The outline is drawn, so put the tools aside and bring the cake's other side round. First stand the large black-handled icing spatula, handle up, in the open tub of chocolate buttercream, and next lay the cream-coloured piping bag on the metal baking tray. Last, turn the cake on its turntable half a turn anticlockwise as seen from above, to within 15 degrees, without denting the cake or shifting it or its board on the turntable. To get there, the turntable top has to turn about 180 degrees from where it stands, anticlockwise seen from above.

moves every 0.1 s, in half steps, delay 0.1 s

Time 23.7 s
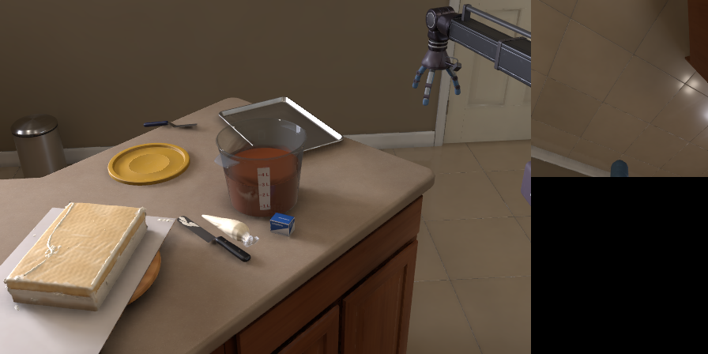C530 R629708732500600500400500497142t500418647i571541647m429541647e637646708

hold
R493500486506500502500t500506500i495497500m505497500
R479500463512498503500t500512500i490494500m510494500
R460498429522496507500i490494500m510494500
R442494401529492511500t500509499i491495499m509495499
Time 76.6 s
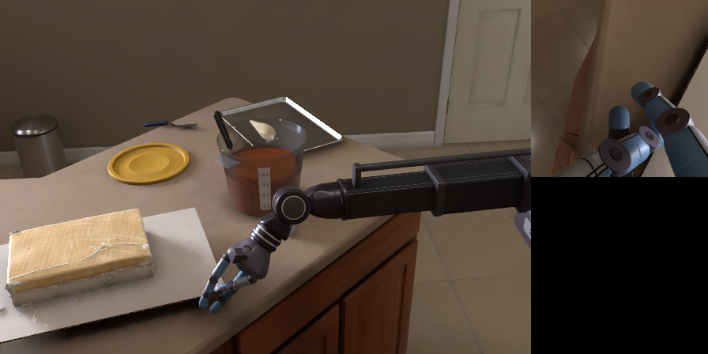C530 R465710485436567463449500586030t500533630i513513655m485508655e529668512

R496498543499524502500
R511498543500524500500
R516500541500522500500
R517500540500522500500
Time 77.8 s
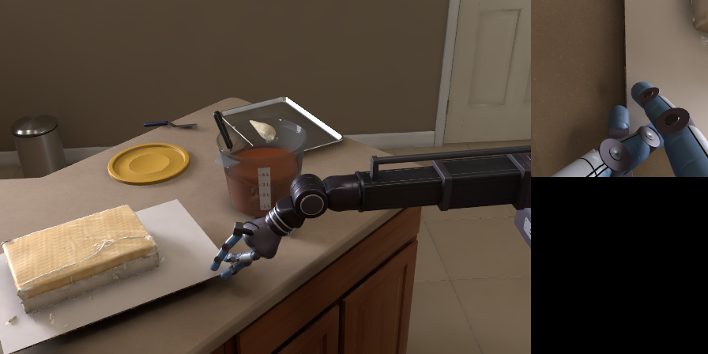C530 R470709514426567493491500600030t500533630i513513655m485508655e540668520

R506500591500522500500
R501500591500520500500
R497500590500520500500
R492500590502520501500
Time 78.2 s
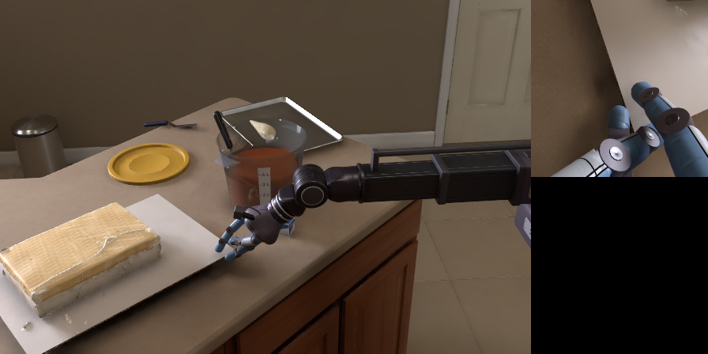C530 R470710529426567502503500600030t500533630i513513655m485508655e541668529

R488498590502522501500
R483500589502526501500
R479500589500530500500
R474500585500534500500
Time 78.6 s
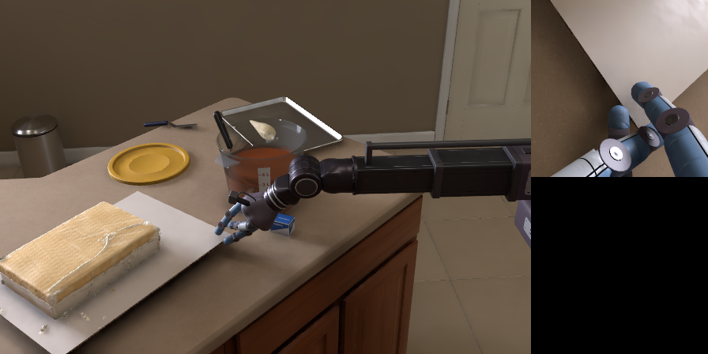C530 R468709544427567513517500598030t500533630i513513655m485508655e538668536

R469500585500538500500
R465498580500542500500
R463498573500544500500
R464498565502544501500
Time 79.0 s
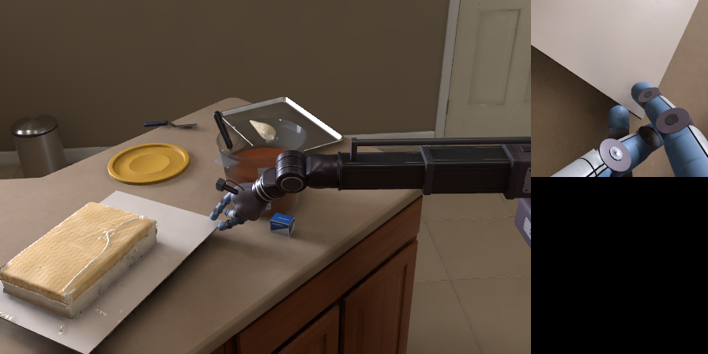C530 R462710558432567529539500592030t500533630i513513655m485508655e529668540

R465498558502542501500
R468498551502538501500
R470500543500534500500
R474500538500528500500
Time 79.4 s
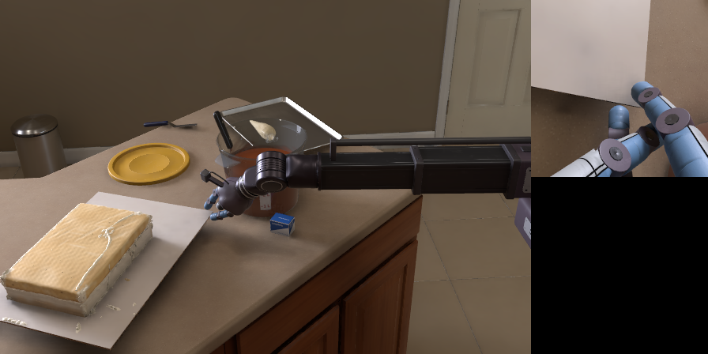C530 R457709568440567544559500581030t500533630i513513655m485508655e519668540

R477500533500524500500
R479500529500520500500
R480500528500518500500
R483500523500516500500
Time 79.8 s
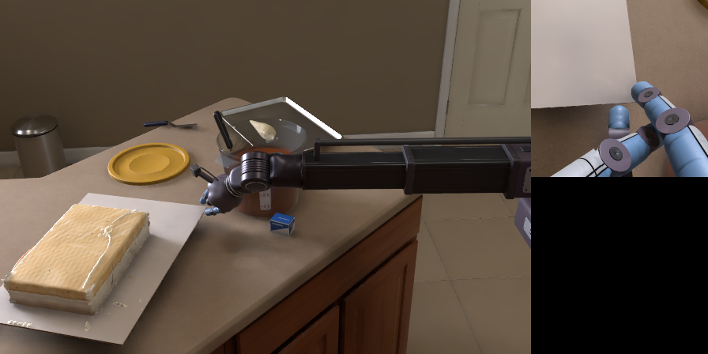C530 R453710573446567551569500573030t500533630i513513655m485508655e511668541

R486498517
R492498509502506501500
hold
R500500500500502500500
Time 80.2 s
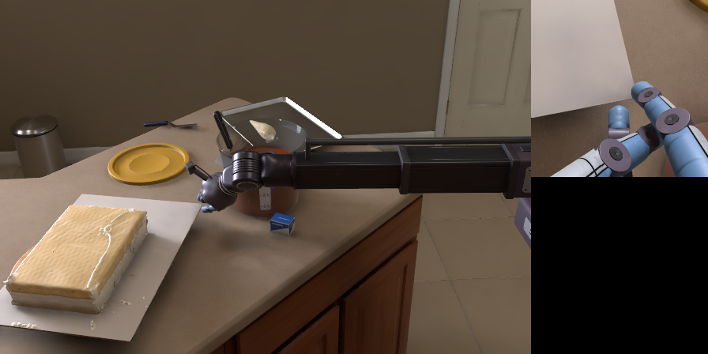C530 R451709576448567554572500569030t500533630i513513655m485508655e508668541

hold
hold
R500500500
R510500492
R527500480500498500500
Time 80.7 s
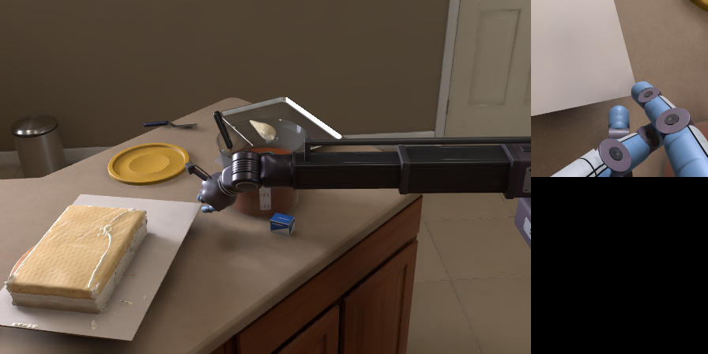C530 R452709575449567554573500569030t500533630i513513655m485508655e508668541

R541500450500494500500
R543498414500488500500
R538500382500484500500
R533500367500484500500
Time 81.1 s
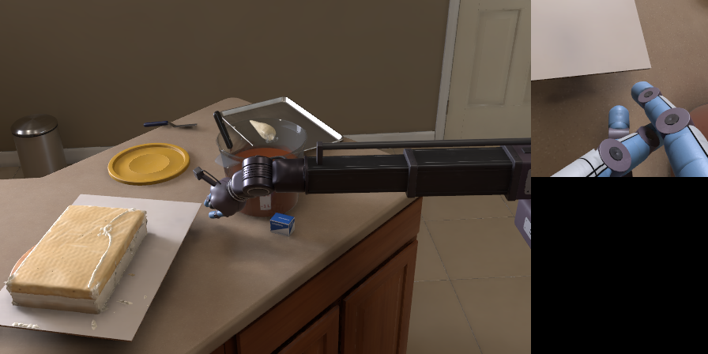C530 R458709564446567551569500572030t500533630i513513655m485508655e516668532

R529500374500484500500
R524500396500486500500
R516500430
R509500460
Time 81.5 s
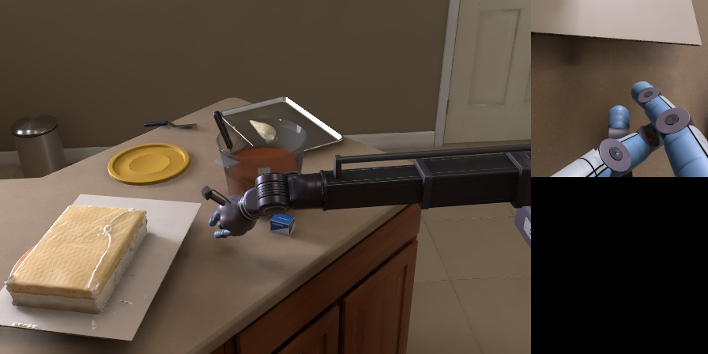C530 R462709545442567547563500578030t500533630i513513655m485508655e523668518

hold
hold
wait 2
R499496502
R499486502e502486501
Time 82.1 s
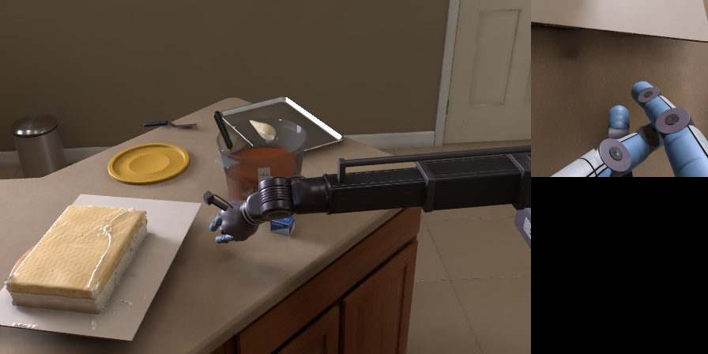C530 R463709543442567546563500578030t500533630i513513655m485508655e523668517

R500468500e502468501
R502448501e503454499
R502432501e507444497
R502428501e507442497
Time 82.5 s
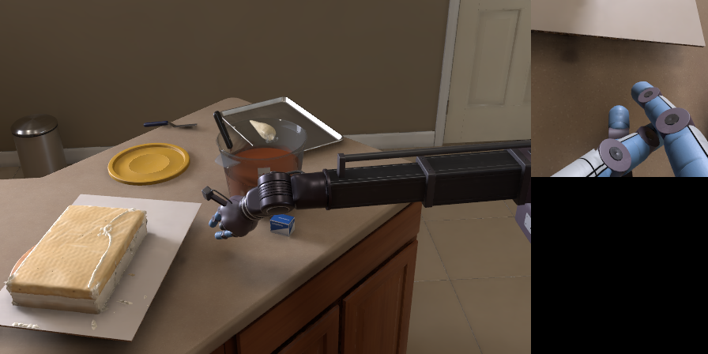C530 R463704543442567547563500578030t500533630i513513655m485508655e524662517

R500428500e505442496
R500434500e503442499
R500434500e503442499
R500436500e502442501
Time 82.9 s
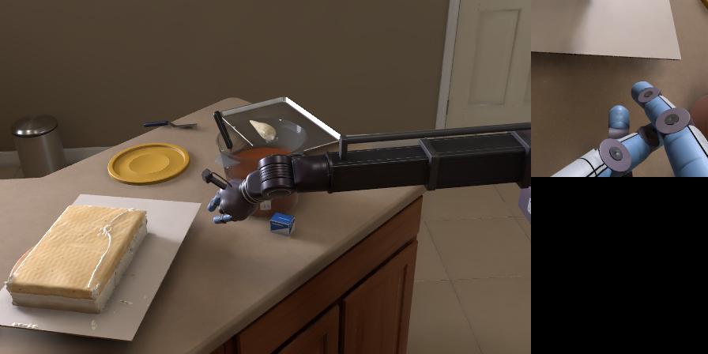C530 R463693543441565547562500578030t500533630i513513655m485508655e524652517

R500442500e499442502
R500458500e498452503
hold
hold
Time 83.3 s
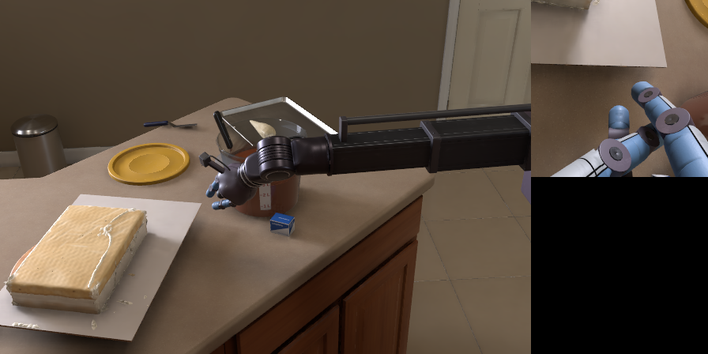C530 R463685543442567547563500578030t500533630i513513655m485508655e523643517

hold
hold
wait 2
Rt500490508i506503501m494504501
Rt500461523i524512502m477514502
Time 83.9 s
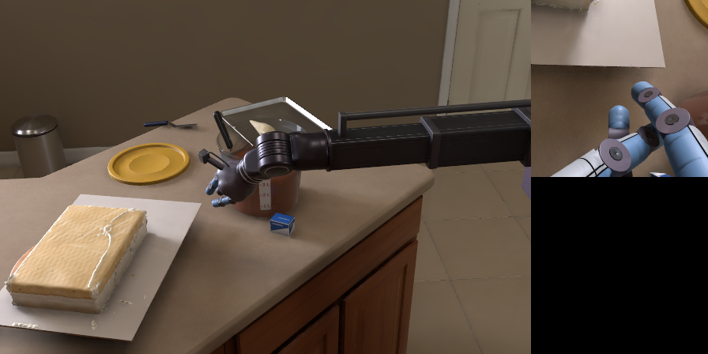C530 R463684543442567546563500578030t500532631i514513655m484509655e523643517

Rt500429526i544521497m459524497
Rt500406512i549524492m451528491
Rt500423497i539519489m462522489
Rt500453491
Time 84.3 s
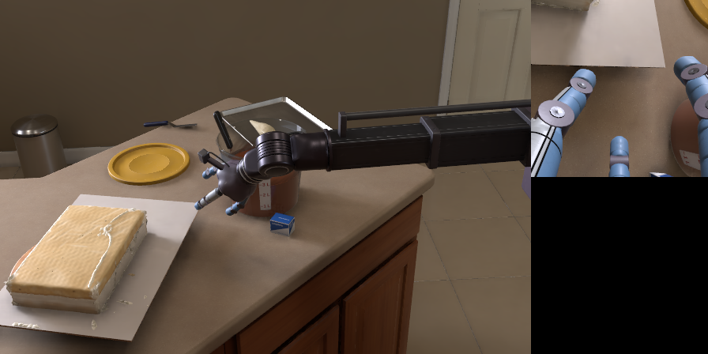C530 R463684543442567546563500578117t500441655i560535651m439535651e523643517

Rt500477492
hold
hold
hold
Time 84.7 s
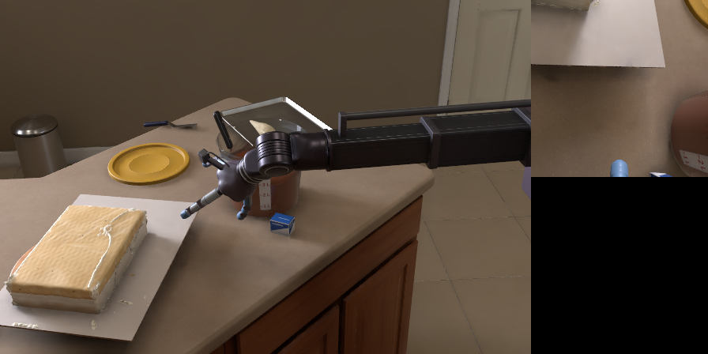C530 R463684543442567546562500578142t500418647i571541646m430540646e523643517

hold
hold
hold
hold
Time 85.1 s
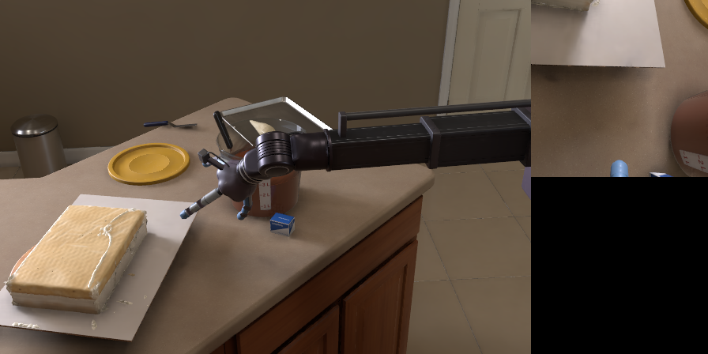C530 R463684543442567546563500578142t500418647i571541646m429541646e523643517

hold
hold
hold
hold
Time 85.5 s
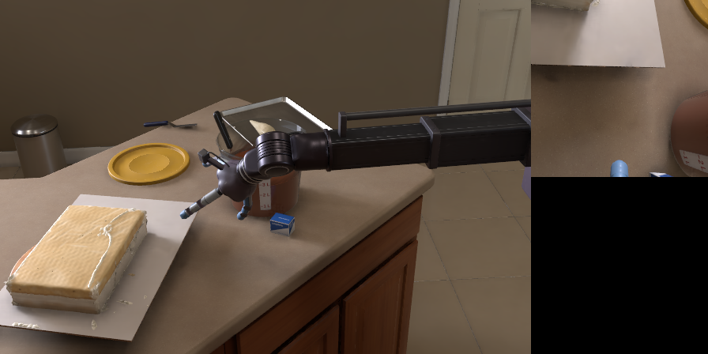C530 R463684543442567546563500578142t500418647i571541646m429541646e523643517

done
